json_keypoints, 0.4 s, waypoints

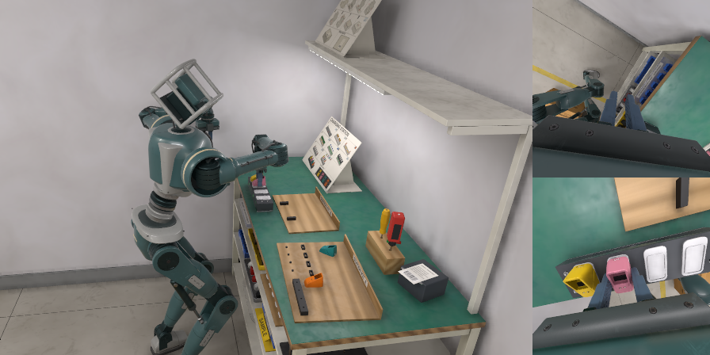R 440 96 70, -1 0 -100, -32 -95 0, 34. L 300 399 181, 0 0 -100, 100 -3 0, 16. Base. Camera -507 -1593 997, 46 78 -42, 87 -48 5
{"right": {"points": [440.6, 95.9, 189.7, 448.5, 121.2, 69.6, 431.4, 70.4, 69.8]}, "left": {"points": [299.7, 399.7, 301.5, 317.6, 398.7, 181.5, 281.9, 399.7, 181.5]}, "base": [0.0, 0.0, 0.000]}

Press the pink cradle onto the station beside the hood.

{"right": {"points": [438.3, 94.9, 164.2, 440.9, 104.2, 44.1, 434.2, 84.4, 44.2]}, "left": {"points": [299.9, 399.5, 301.7, 317.8, 398.5, 181.7, 282.0, 399.6, 181.7]}}
